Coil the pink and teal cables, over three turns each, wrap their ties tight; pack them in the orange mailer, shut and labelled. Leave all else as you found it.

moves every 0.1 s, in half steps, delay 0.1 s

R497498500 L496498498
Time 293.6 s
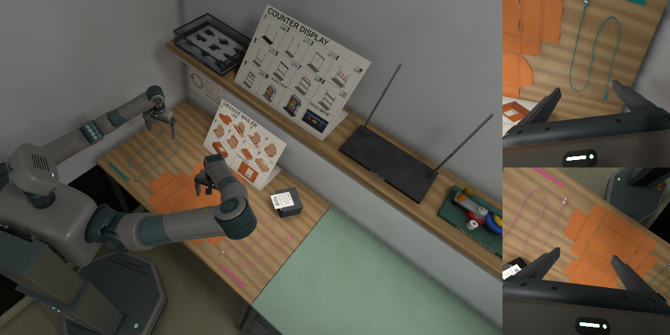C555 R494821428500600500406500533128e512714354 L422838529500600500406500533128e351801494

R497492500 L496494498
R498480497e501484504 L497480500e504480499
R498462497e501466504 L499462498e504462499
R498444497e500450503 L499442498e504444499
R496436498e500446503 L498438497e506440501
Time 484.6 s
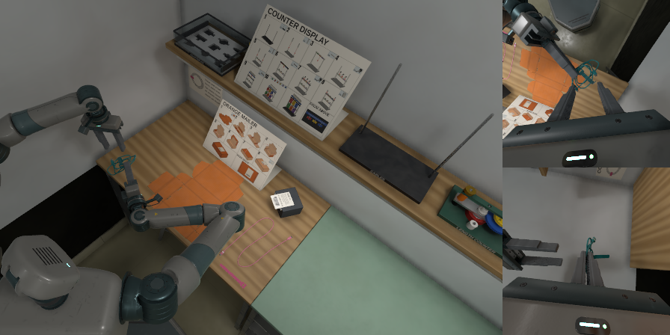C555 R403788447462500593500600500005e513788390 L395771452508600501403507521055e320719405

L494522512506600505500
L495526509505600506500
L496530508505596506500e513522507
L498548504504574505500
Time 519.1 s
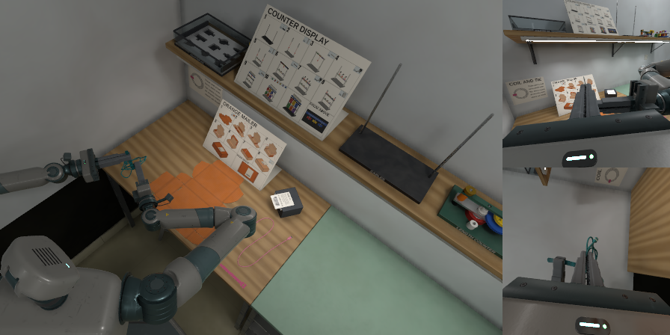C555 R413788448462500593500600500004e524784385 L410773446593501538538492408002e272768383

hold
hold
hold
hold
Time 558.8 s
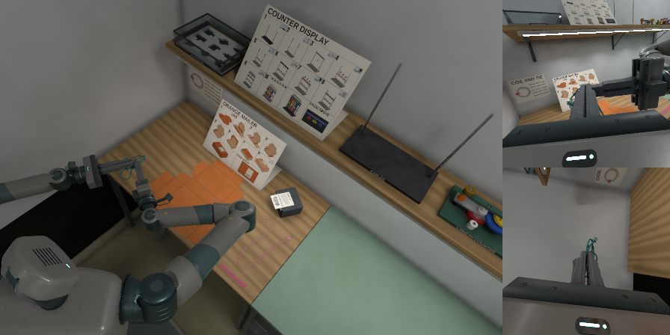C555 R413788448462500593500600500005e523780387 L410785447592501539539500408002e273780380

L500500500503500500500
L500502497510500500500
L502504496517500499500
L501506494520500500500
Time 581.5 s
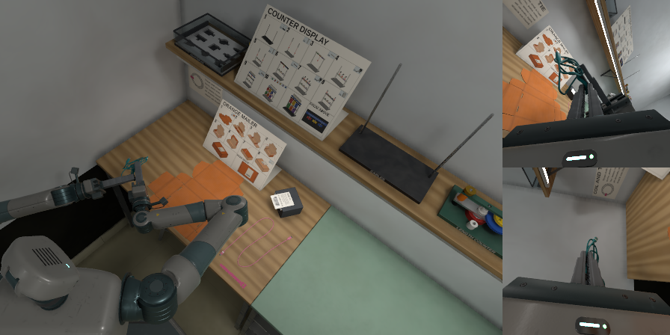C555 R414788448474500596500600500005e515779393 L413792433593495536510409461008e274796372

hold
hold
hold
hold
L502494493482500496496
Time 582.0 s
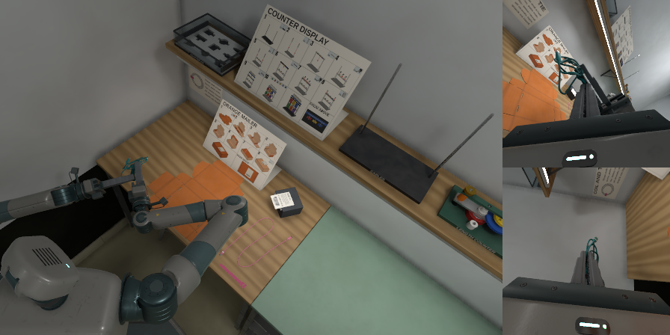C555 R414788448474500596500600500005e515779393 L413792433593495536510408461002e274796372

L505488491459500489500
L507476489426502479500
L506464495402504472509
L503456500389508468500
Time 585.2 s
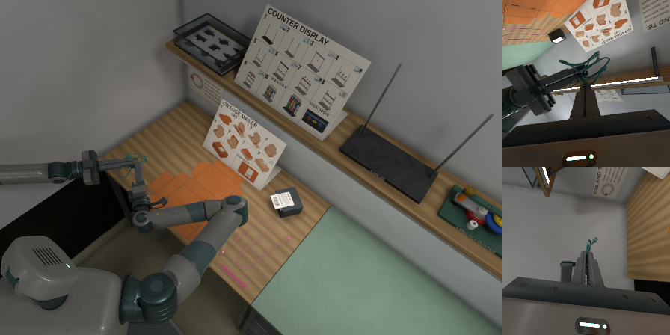C555 R414788448474500596499600500005e515779393 L411778442596500526474476594002e274750388

L499502506489500496500
L497506512479500493500
L496510518471500492500
L496512518471500492500
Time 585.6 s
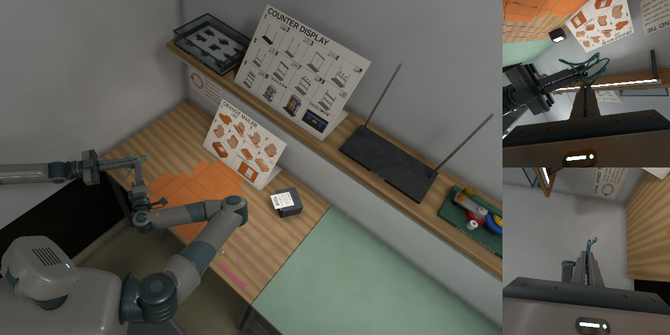C555 R414788448474500596499600500005e515779393 L411779443596500526474481595002e275749389

L495514514474500492500
L496516511481500495509
L498516507489500496500
L498516504
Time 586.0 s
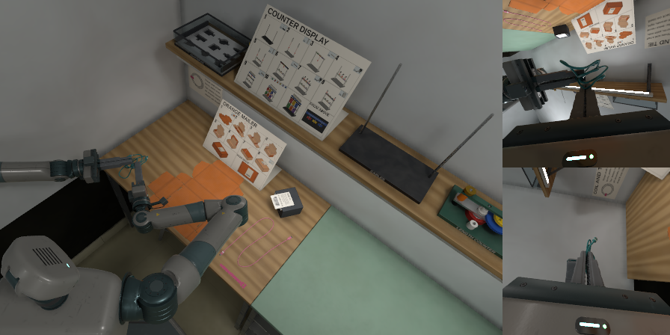C555 R414788448474500596500600500005e515779393 L410781446597500526474498597002e277747390

L500512500499498498509
hold
L500500497500498500509
hold
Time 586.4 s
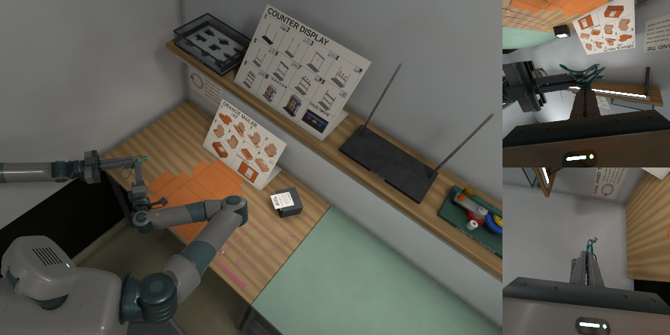C555 R414788448474500596500600500005e515779393 L410784447596499527473500596002e278749391

hold
L502498499
hold
hold
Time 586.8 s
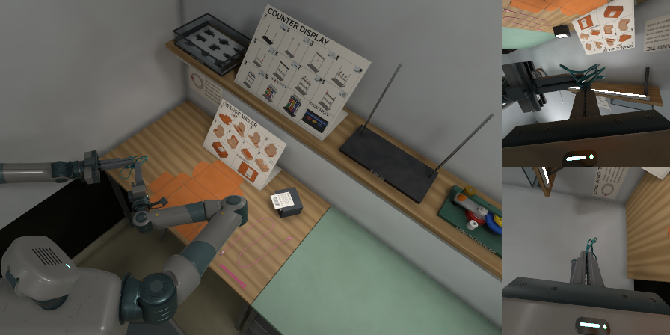C555 R414788448474500596500600500005e515779393 L410784447596499527473500596002e277749390

L500500500
L498502501
L498504501500500500509
L500504500500500503510e509492508
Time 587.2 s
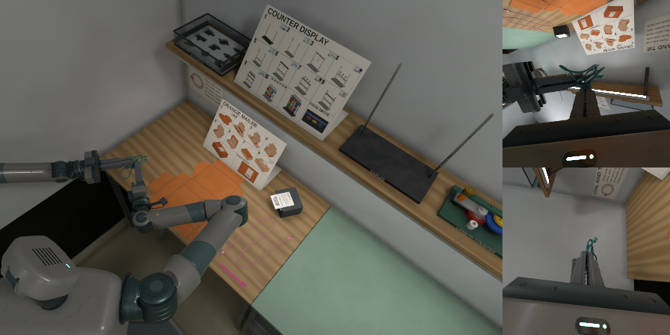C555 R414788448474500596500600500005e515779393 L410784447596499527473500596002e278749391

L502502499498500507507e511480507
L505498496497500512500e511464507
L503498498499500521504
L502496499501500527500
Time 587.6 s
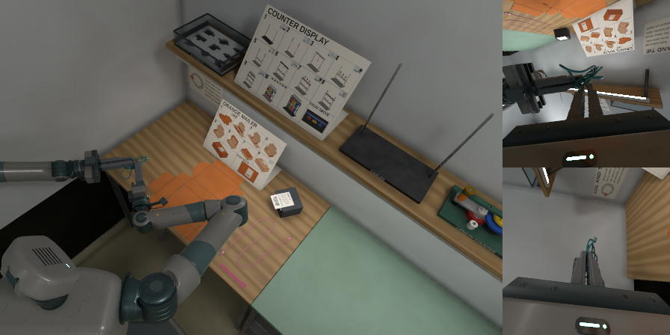C555 R414788448474500596500600500005e515779393 L410785448596503527473500596008e278746391

L501496502502498532500
L500498503501498534507
L498498504503498536500
L500498503501498537500
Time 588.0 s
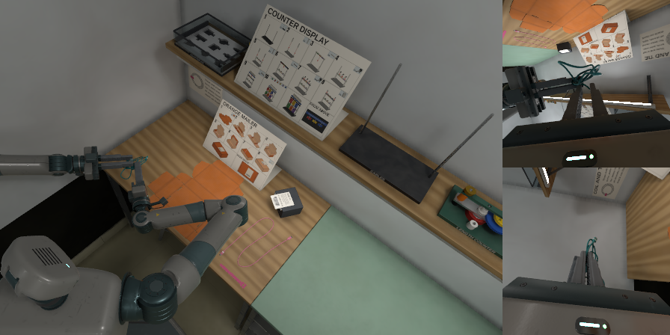C555 R414788448474500596500600500005e515779393 L410784448594519527473495596019e280735391

L498498501501496537500
L498498501501496537509
L498500501500496536500
L497500502497496535500
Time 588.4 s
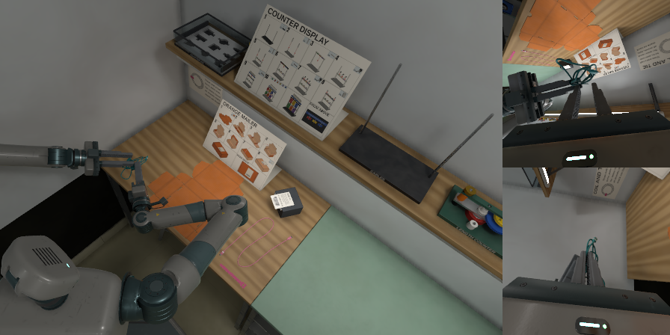C555 R414788448474500596500600500005e515779393 L410784449588538529473488596028e286718391

L497500502494494535500
L495498504494494535506
L496498501493496531500e620386482
L496500501494496528500e595420485
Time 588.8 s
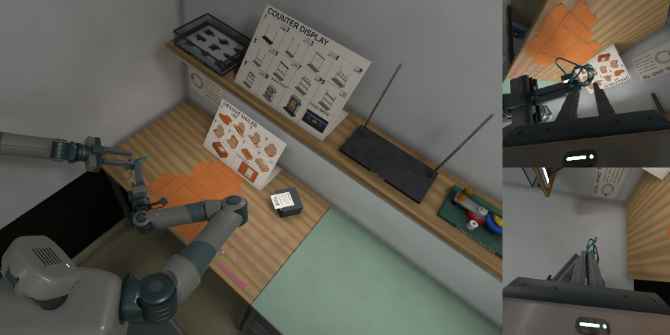C555 R414788448474500596500600500005e515779393 L409785450577556530474485595034e301696389

L496500501493496523500e568452490
L494500502494496522500e553468494
L494500502495496516500e539478498
hold
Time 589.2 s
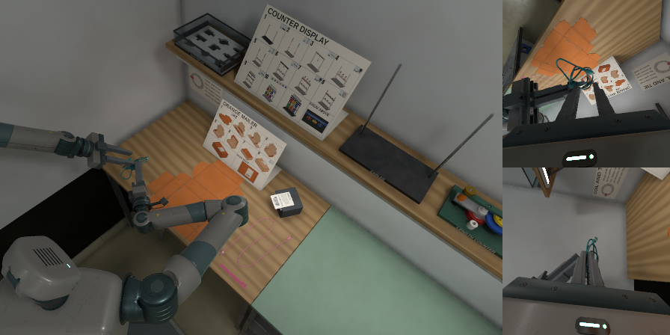C555 R414788448474500596499600500005e515779393 L408785451568568529474485595034e314684386

hold
hold
L499498498
hold
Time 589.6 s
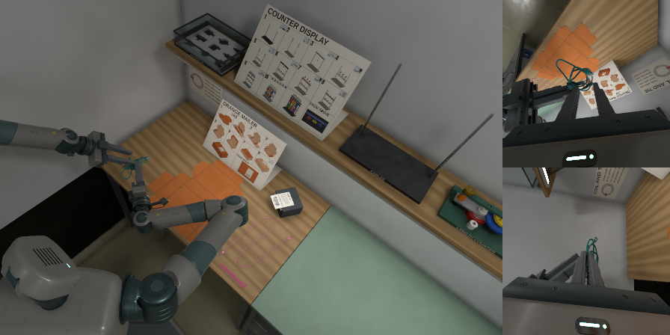C555 R414788448474500596499600500005e515779393 L408785451564571529474485595034e317683386

L499498496498500504500e508500501
L495498494496498511500e518492496
L491496492497498515500e522486493
L488498491497498515500e521484494
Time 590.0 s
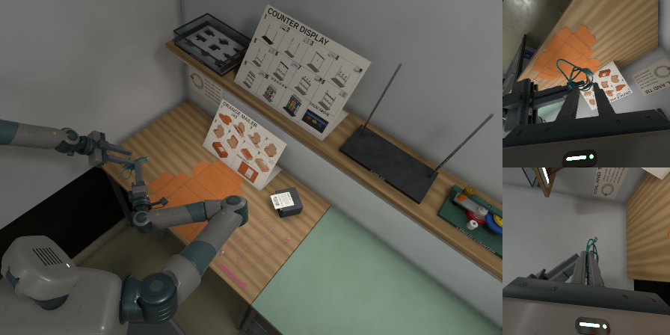C555 R414788448474500596500600500005e515779393 L408785451563572528474485595034e318682385

L490502490499498511500e516492498
L492506493e510500503
L498506497500500500500e495512509
L502502503502502493500e477526516
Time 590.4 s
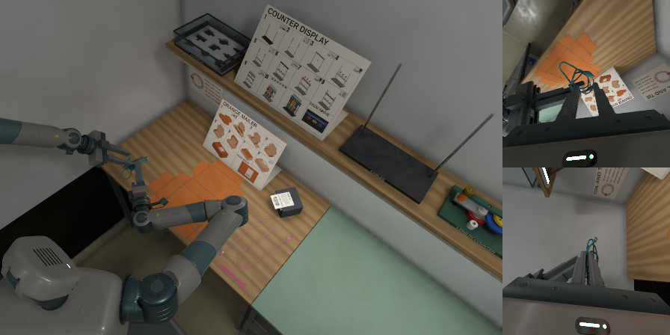C555 R414788448474500596499600500005e515779393 L406785450557577528474484595034e320679384

L506500505503502488500
L506498505505502484500
L505496504505502486500
hold
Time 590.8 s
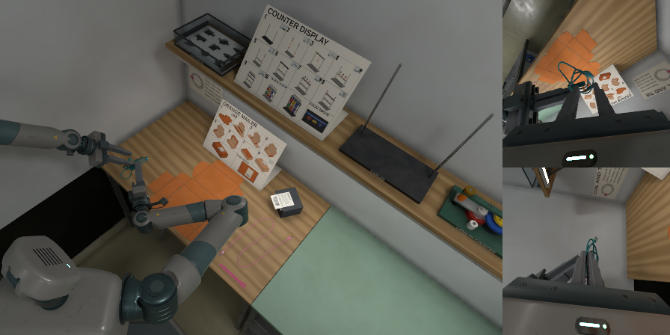C555 R414788448474500596500600500005e515779393 L407786451561574529474485595034e315684386

L502496499
hold
hold
hold
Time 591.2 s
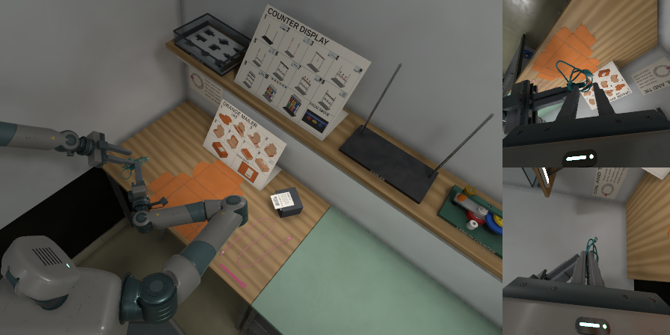C555 R414788448474500596500600500005e515779393 L408785451564571529474484595034e312686387

hold
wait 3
L499498498
hold
hold
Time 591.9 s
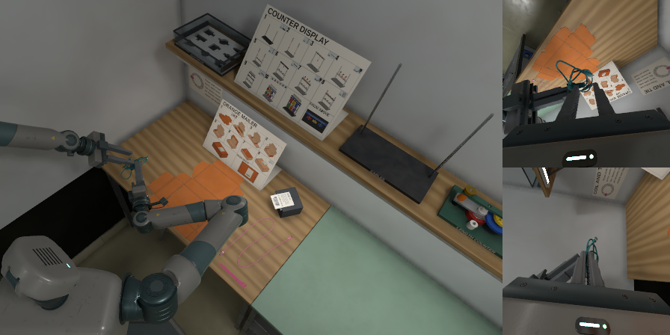C555 R414788448474500596500600500005e515779393 L408786451564571529474484595034e312686387

L498502497497498510487
L496504495493496521477
L498506494491496530500e590454488
L498506494490494533496e585464492
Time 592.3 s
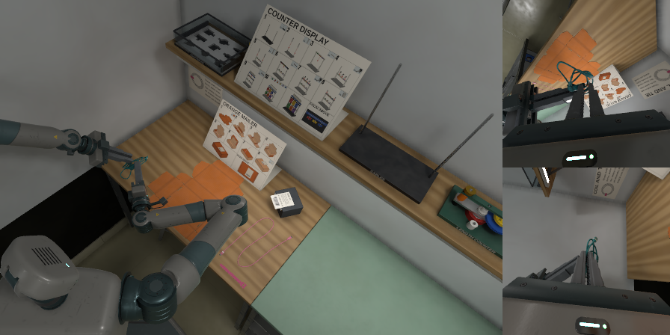C555 R414788448474500596500600500005e515779393 L407786451559576528474485595011e317683386

L494510495489494534500e574480498
L492512496485494532500e574488503
L492512496483494534500e576496507
L495506494483494536500e581498506
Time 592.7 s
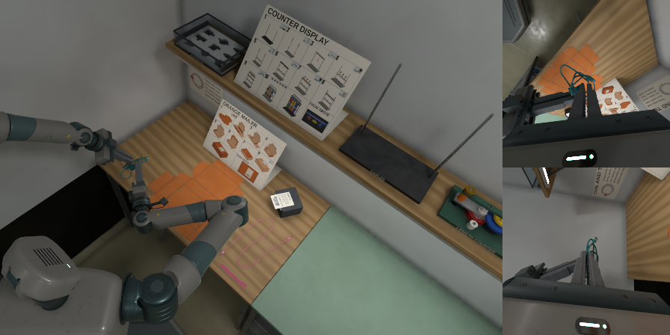C555 R414788448474500596499600500005e515779393 L407788451542588523474487596005e330678385

L497500490484496538500
L499492486484496538500
L502490483484496535500
L504490482485496532500e576512504
